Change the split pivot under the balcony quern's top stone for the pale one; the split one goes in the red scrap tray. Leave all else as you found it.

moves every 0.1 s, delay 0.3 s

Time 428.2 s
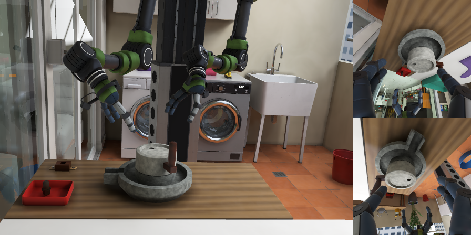C516 R463580504539587532440498580104t500439646i512559647m488560647e463535580 L508580538460586470561500420105t500561645i512440647m488439647e568539641

hold
hold
hold
hold
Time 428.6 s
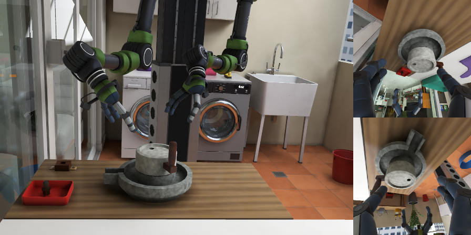C516 R463580504539587532440498580104t500439646i512559647m488560647e463535580 L508580538460586470561500420105t500561645i512440647m488439647e568539641

done
